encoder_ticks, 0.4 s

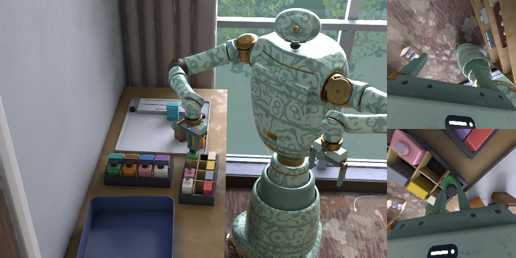R joints 75 41 -79 111 110 -113 96, 436 -170 110, 0 0 -100, 15 -99 0, 26. L joints 36 99 -28 143 127 -102 80, 284 358 217, 0 0 -100, 0 -100 0, 110. Torso joints 327. Base. Camera 1517 1092 1352, -54 -62 -57, -76 65 0
2902,2519,1150,3313,3303,763,3146,26,2463,3177,1728,3674,3498,891,2956,110,327,0,0,2048

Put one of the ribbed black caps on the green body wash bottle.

2920,2520,1124,3313,3297,785,3322,22,2462,3175,1730,3673,3499,888,2957,110,327,0,0,2048
